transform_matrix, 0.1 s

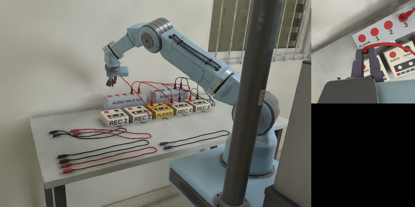R 798 166 175, 52 -15 -84, -28 -96 0, 10. Base. Camera -408 621 519, 81 -48 -33, -50 -87 5
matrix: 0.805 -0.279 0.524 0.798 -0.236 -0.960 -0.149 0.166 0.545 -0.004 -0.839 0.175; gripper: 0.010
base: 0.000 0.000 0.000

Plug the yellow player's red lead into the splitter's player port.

matrix: 0.759 -0.229 0.610 0.822 -0.183 -0.973 -0.138 0.169 0.625 -0.007 -0.780 0.153; gripper: 0.000
